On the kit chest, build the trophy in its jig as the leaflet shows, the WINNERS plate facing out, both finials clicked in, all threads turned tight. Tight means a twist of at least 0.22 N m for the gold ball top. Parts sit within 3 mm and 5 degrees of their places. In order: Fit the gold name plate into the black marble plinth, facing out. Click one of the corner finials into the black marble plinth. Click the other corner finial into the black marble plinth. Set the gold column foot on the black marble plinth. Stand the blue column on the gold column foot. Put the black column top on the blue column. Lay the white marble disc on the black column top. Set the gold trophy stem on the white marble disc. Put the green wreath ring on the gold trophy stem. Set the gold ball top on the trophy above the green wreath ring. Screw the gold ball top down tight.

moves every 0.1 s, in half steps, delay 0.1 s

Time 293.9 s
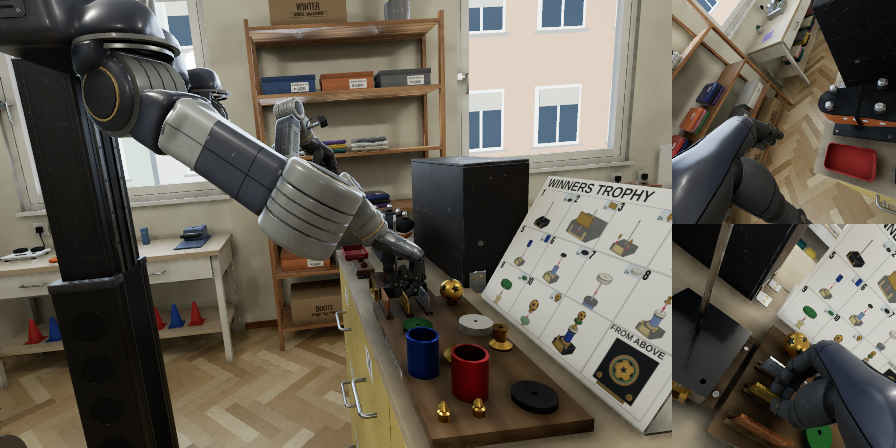C511 R532572436500600500600500509001t515538625i524554625m506554625r490540566l479539560e493514355 L492523553500600500436500423096t515512623i521394624m504394625r487393622l472396602e468537499

R498486500t502518493i498492497m500493497
R498472500t502516494i498491497r500500497l501501497e510484501
R496456504i498490496m499492496r500500497e514478503
R491446511498500498500l500500498e519478511
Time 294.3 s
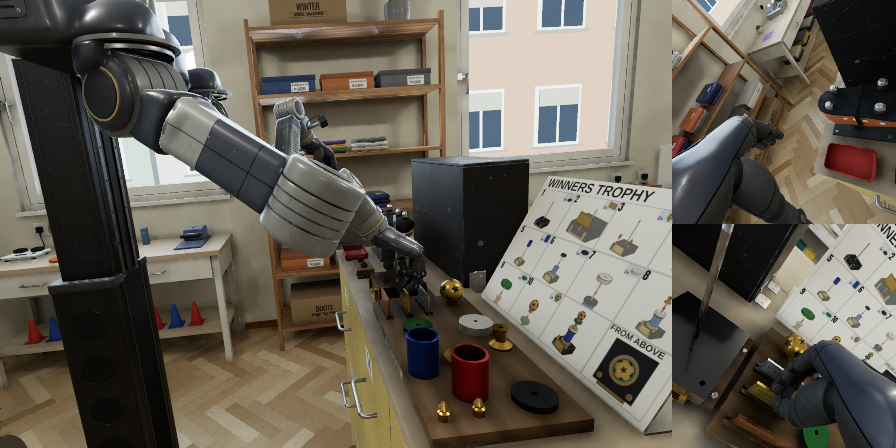C511 R532568436500600500600500509000t515541624i524554626m507554625r490540562l479540556e495511355 L492523553500600500436500424096t515512623i521394624m504394625r487393622l472396602e468537499

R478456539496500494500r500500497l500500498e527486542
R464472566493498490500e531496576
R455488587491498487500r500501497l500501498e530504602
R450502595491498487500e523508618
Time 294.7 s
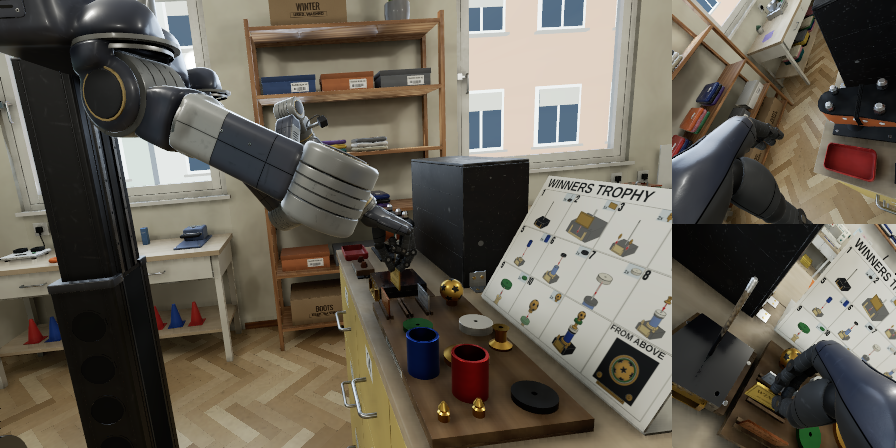C511 R526560446506600496599495510000t515541624i524553625m506554625r490540559l479540554e501510370 L492522553500600500436500423096t515512623i521394624m504394625r487393622l472396602e468537499

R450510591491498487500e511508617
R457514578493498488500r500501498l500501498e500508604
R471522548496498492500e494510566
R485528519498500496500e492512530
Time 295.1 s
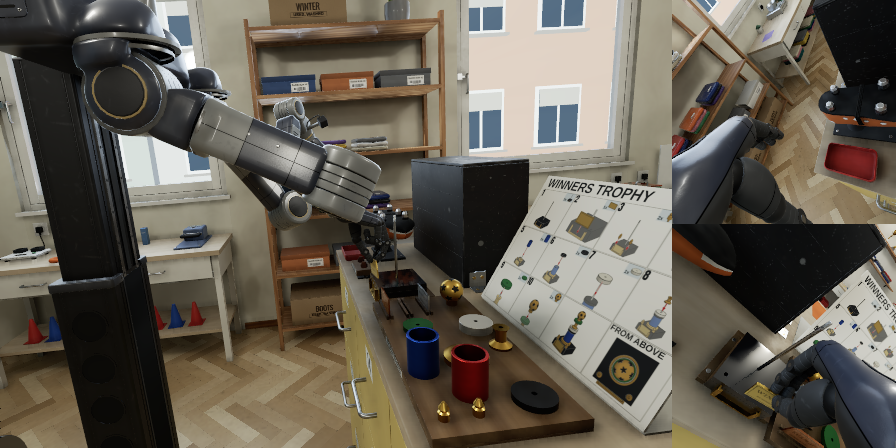C511 R517563465515598490598486512000t515544623i523551625m506551623r490541557l478541552e502512392 L492523553500600500436499423096t515512623i521394624m504394625r487393622l472396602e468537499

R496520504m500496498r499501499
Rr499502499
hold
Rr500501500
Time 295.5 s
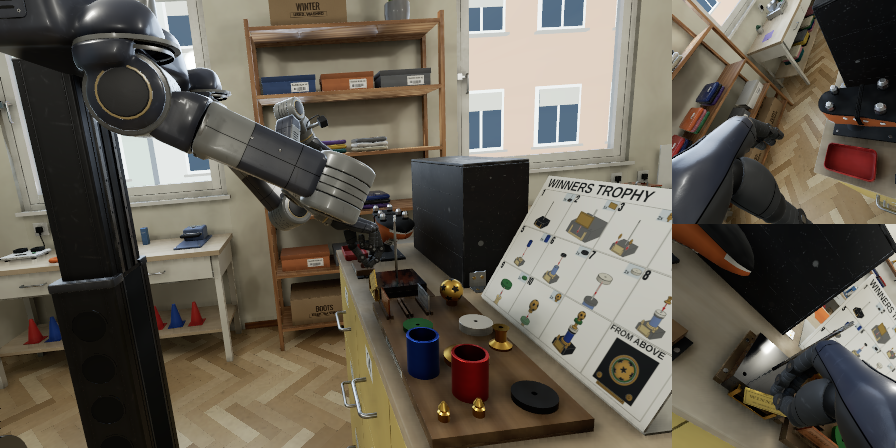C511 R517566467516598489598485511000t515544623i523551625m506551623r490543556l478541551e501513393 L492522553500600500436500424096t515512623i521394624m504394625r487393622l472396602e468537499

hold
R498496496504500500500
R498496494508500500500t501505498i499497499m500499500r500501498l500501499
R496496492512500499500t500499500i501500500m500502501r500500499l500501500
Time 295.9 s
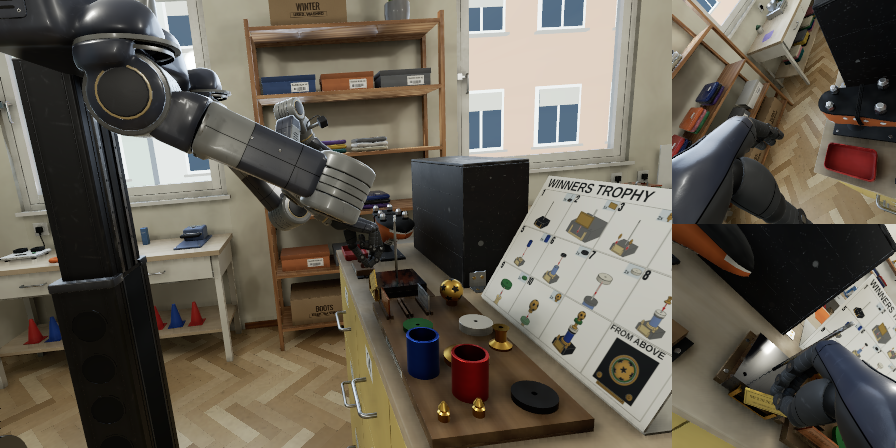C511 R517566467516598491598485511000t515544623i523551625m506551623r490543556l478541551e501513391 L492523553500600499436499423096t515512623i521394624m504394625r487393622l472396602e468537499

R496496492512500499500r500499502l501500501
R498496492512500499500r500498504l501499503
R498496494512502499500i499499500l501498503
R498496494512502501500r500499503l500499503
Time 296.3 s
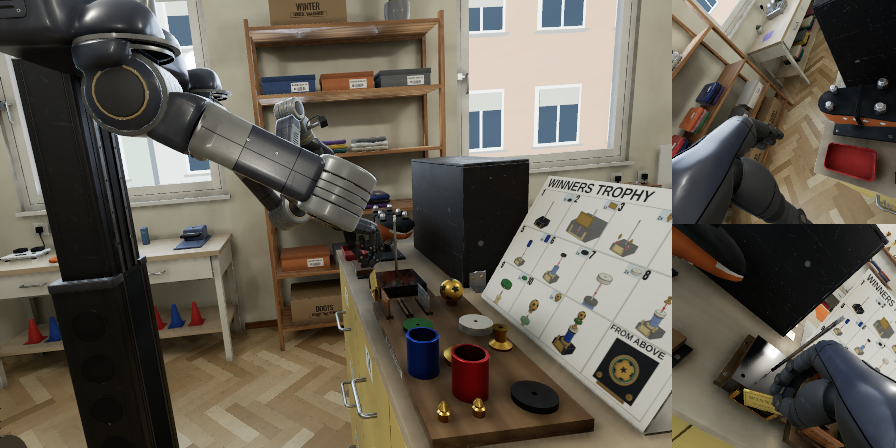C511 R516565466516599500598484509000t515543623i524552625m506553624r490542558l479541552e500515386 L492523553500600500436499424096t515512623i521394624m504394625r487393622l472396602e468537499

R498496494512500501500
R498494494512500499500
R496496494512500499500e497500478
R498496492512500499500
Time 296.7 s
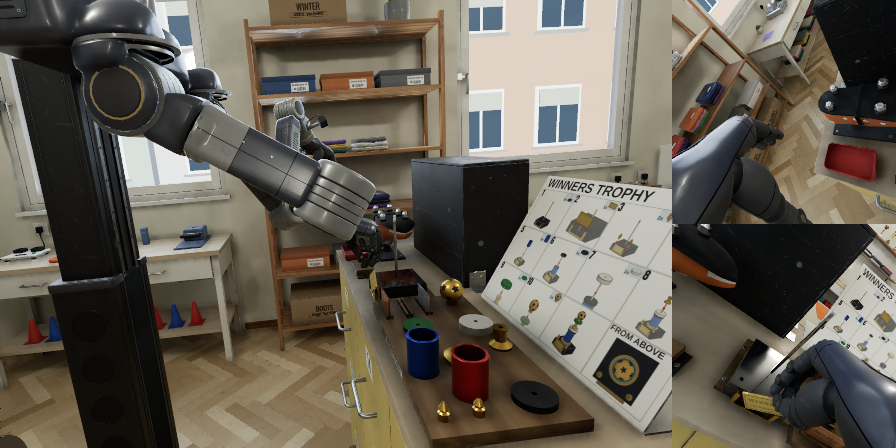C511 R516564465516598509598483507000t515542623i524552625m506553624r490541560l478541554e499516381 L492523553500600500436499424096t515512623i521394624m504394625r487393622l472396602e468537499

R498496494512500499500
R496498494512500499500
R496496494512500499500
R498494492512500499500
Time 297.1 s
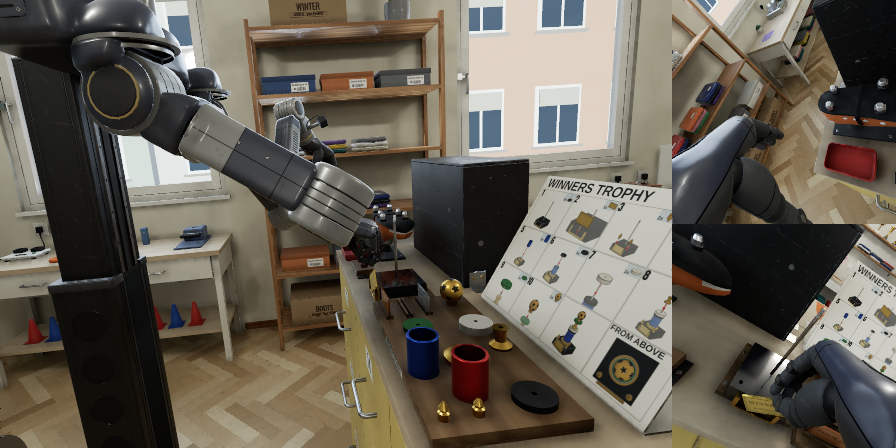C511 R516564464517597518598482506000t515542623i523552625m506553624r490541560l478541554e498517376 L492523553500600500436499423096t515512623i521394624m504394625r487393622l472396602e468537499

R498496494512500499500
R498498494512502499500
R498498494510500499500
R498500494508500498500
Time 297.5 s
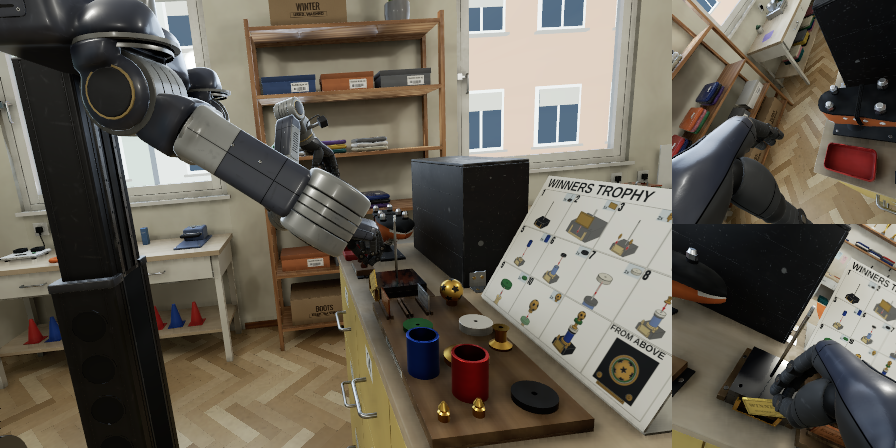C511 R516563464518595527598480503000t515542623i523552625m506553624r490541560l478541554e496519371 L492523553500600500436499424096t515512623i521394624m504394625r487393622l472396602e468537499

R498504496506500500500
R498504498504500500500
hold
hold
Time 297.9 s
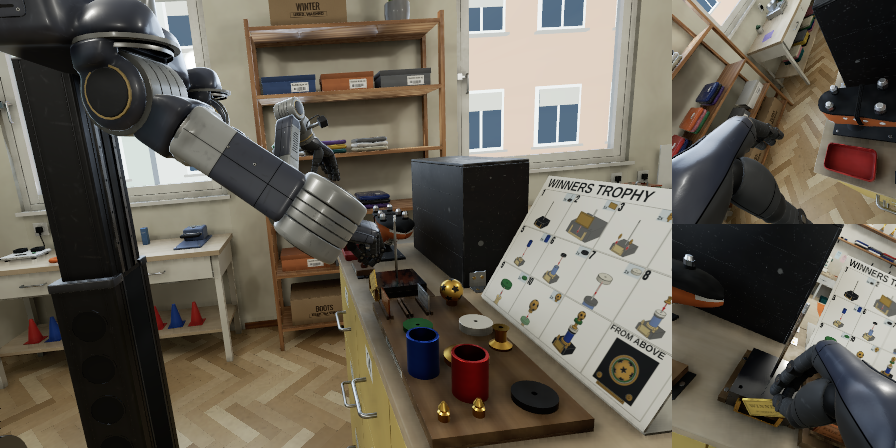C511 R516564463518593531598480503000t515542623i523552625m506553624r490541560l478541554e495519369 L492523553500600500436500423096t515512623i521394624m504394625r487393622l472396602e468537499

R498498498
hold
R500504498e504496500
R502510498e504498502
R502512498e500502502
R502508498e498502500
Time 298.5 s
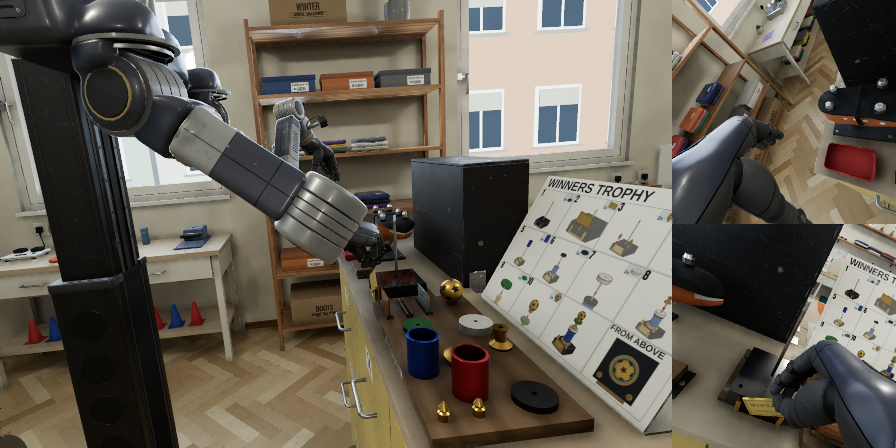C511 R517566463518593530598480503000t515542623i523552625m506553624r490541560l478541554e495519369 L492523553500600500436500424096t515512623i521394624m504394625r487393622l472396602e469537499

R504504500
R506500500
R502498502
R500500504
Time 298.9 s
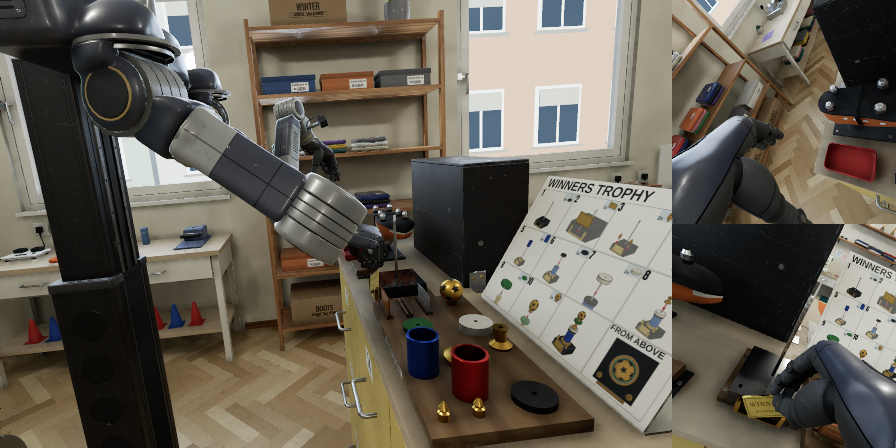C511 R518566463518593531598480503000t515542623i524552625m506553624r490541560l478541554e495519370 L492522553500600500436500424096t515512623i521394624m504394625r487393622l472396602e469537499

R498502506502500498500
R498502506506500498500
R498504498512498501500
R501510490518498503500
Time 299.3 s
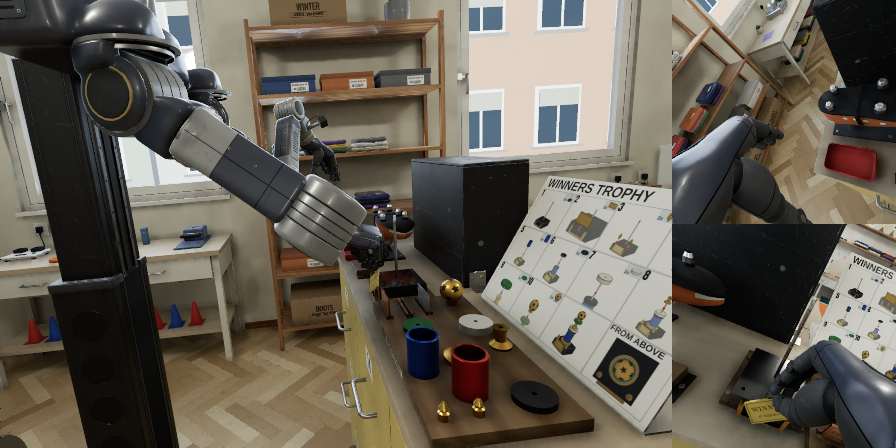C511 R518567465519592533598479502000t515542623i523552625m506553624r490541560l478541554e494521368 L492523553500600500436499423096t515512623i521394624m504394625r487393622l472396602e468537499

R501510488514500505500
R498510492507500508500
R498506496e500496494
Re504494500
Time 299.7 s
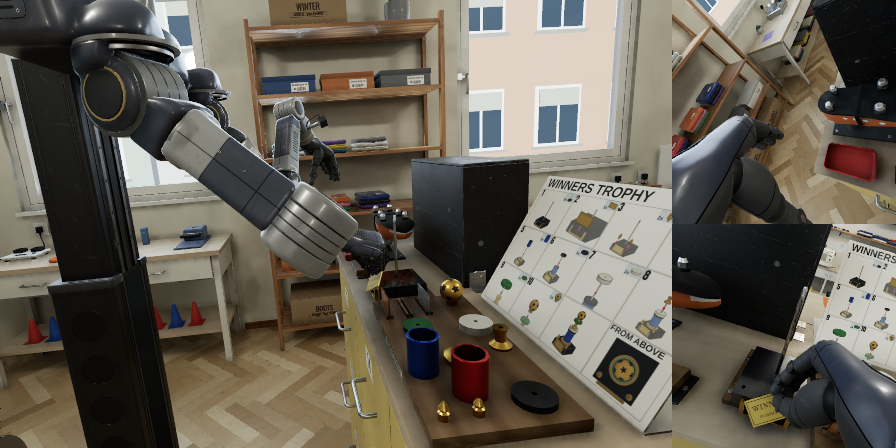C511 R518569463514590541599484501000t515542623i523552625m506553624r490541560l478541554e492521364 L492522553500600500436500423096t515512623i521394624m504394625r487393622l472396602e469537499

hold
hold
hold
hold
hold
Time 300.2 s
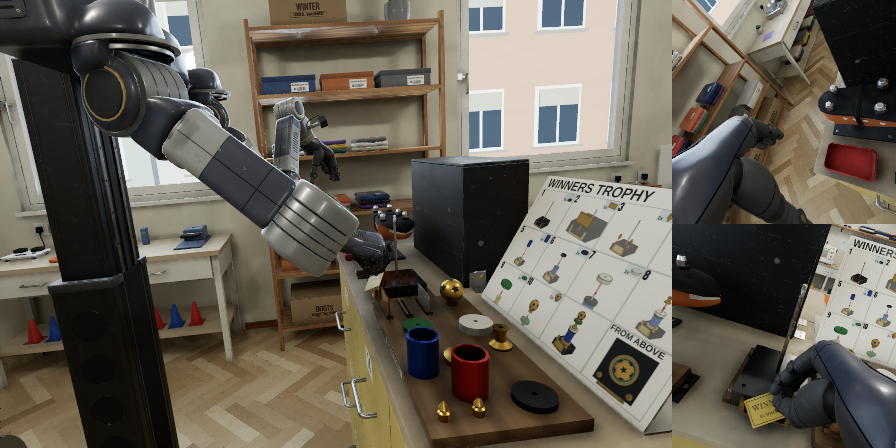C511 R518569463514590541599484501000t515542623i523552625m506553624r490541560l478541554e492521364 L492523553500600500436500423096t515512623i521394624m504394625r487393622l472396602e468537499

R500500498
hold
hold
hold
R498488498
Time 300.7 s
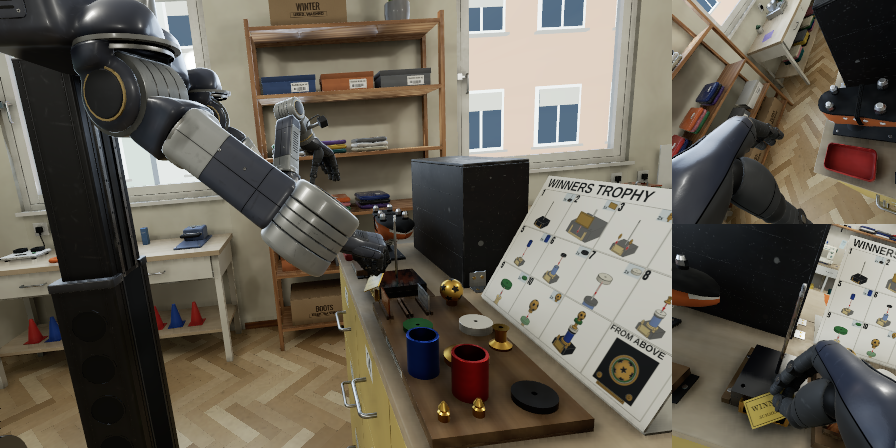C511 R519570463514590541599484501000t515542623i523552625m506553624r490541560l478541554e492521364 L492523553500600500436500423096t515512623i521394624m504394625r487393622l472396602e468537499

R498476498
R498474498
R498476500
R498484500
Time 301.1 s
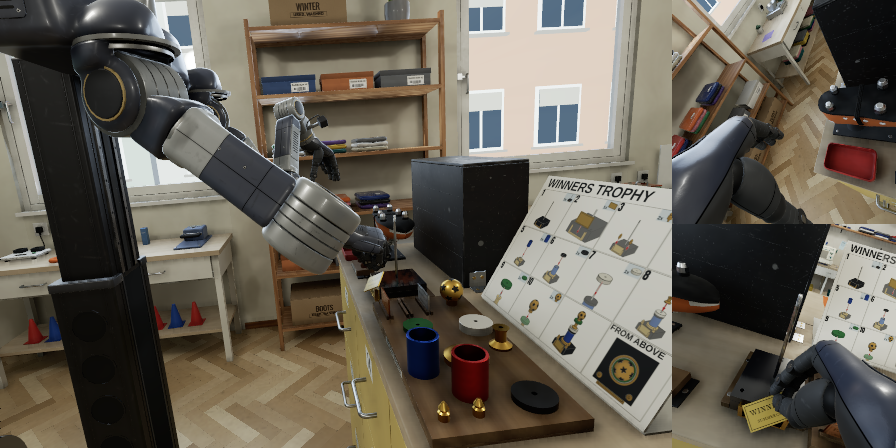C511 R519565463514590541599484501000t515542623i523552625m506553624r490541560l478541554e493520363 L492523553500600500436500423096t515512623i521394624m504394625r487393622l472396602e468537499

hold
hold
hold
R500498498498500504500r500500501l501499501
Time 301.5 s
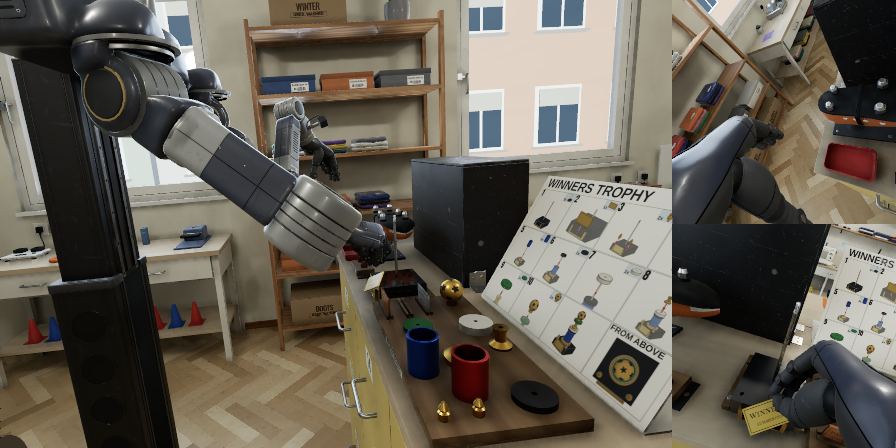C511 R519564463514590541599484501000t515542623i523552625m506553624r490541560l478541554e493520363 L492523553500600500436500423096t515512623i521394624m504394625r487393622l472396602e468537499

R502498496495500510500t500496501i500504500m500504501r500500502l500500502
R508496493493500518500t500491501i501508500m500508501r500499505l500500503e516476501
R511494491491498523500t500490501i501509500m500508501r500499505l500500503e522468501
R512492493490496525500i500507500r500499503e522468501
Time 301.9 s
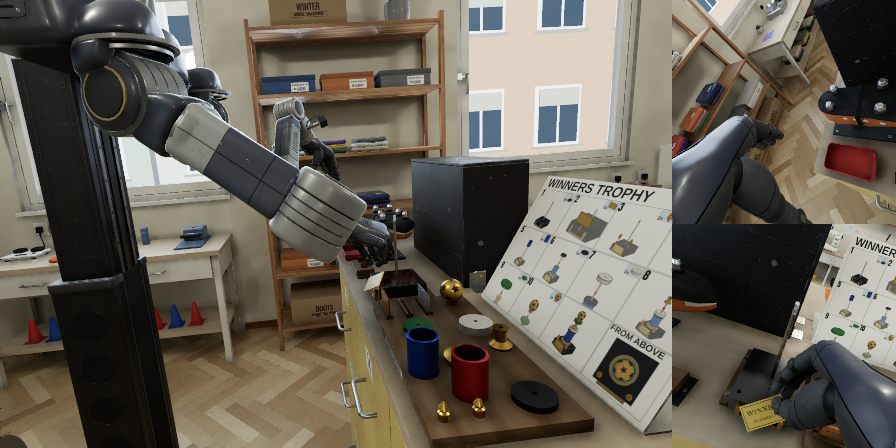C511 R520563462502593536600496502009t515535624i524558625m506559625r490540564l478540557e496515364 L492523553500600500436500423096t515512623i521394624m504394625r487393622l472396602e468537499

R512492493490496525500r500500502e520470505
R512494493488496525500l500500501
R510496493488494525500
R510496495488494525500l501499501
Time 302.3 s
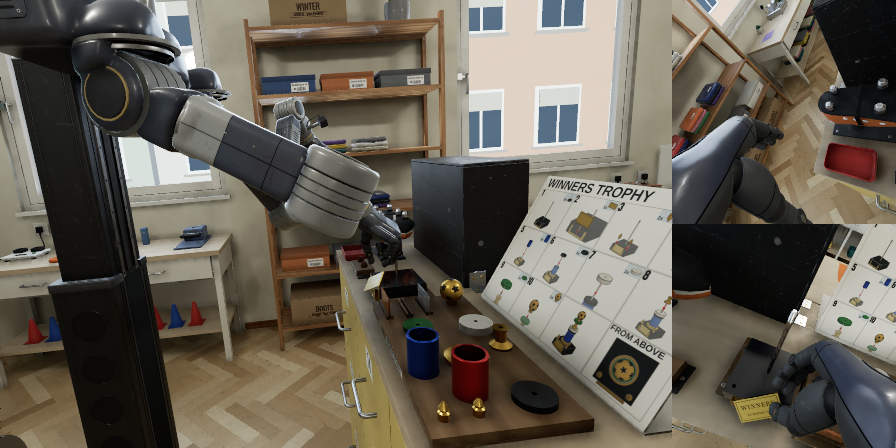C511 R522563460483594528598517505015t515532624i524562625m506561625r490540566l478540559e500509365 L492523553500600500436500423096t515512623i521394624m504394625r487393622l472396602e468537499

R510500497488494525500
R512504497488494527500
R512506499488494527500
R510508501488492525500e514482531
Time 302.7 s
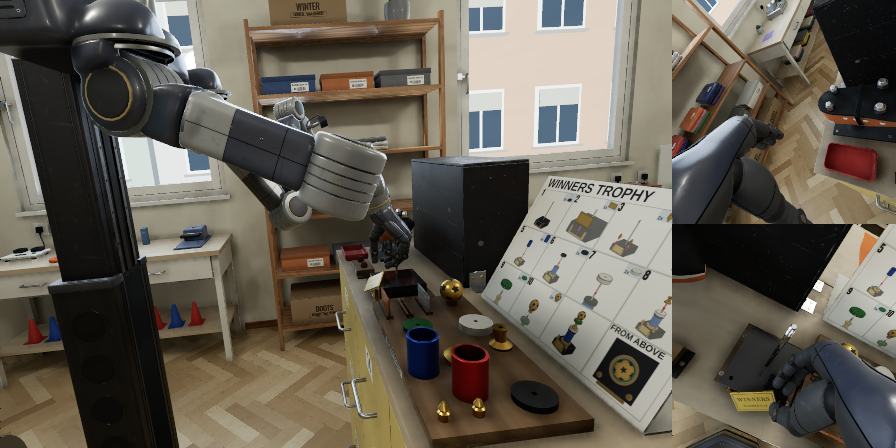C511 R525563460462591519593537507015t515532624i524562625m506561625r490540566l479539559e503506370 L492523553500600500436500423096t515512623i521394624m504394625r487393622l472396602e468537499

R510510501489492523500
R510508501489492523500
R508508500489492523500
R508506500493494518500
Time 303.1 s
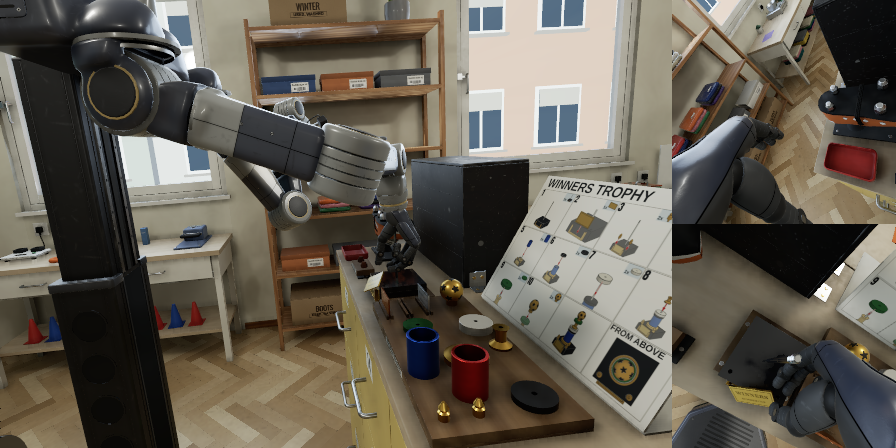C511 R526565460445583508583554509015t515532624i524562625m506561625r490540566l479539559e505503378 L492523553500600500436500423096t515512623i521394624m504394625r487393622l472396602e468537499

R504504498495496512500
R500500498498498506500
hold
hold
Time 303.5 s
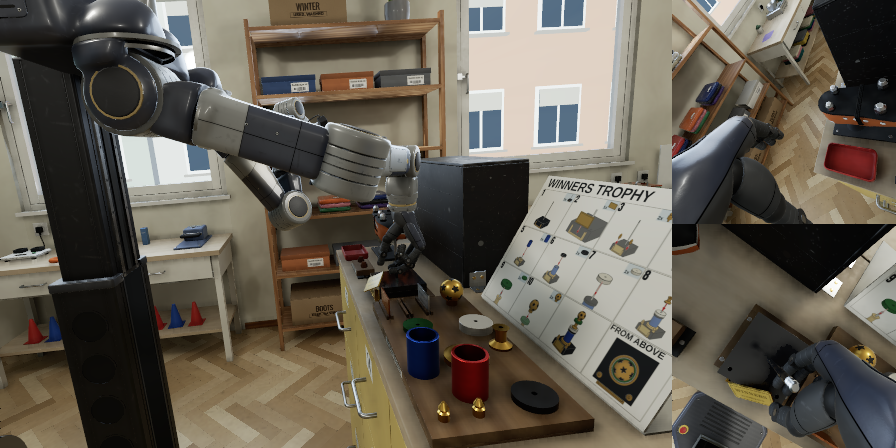C511 R527566460440580505580559509015t515532624i524562625m506561625r490540566l479539559e506503381 L492523553500600500436499423096t515512623i521394624m504394625r487393622l472396602e468537499

R492508502498500500500
R488518505496500502500
R486520507496502504500
R488518505
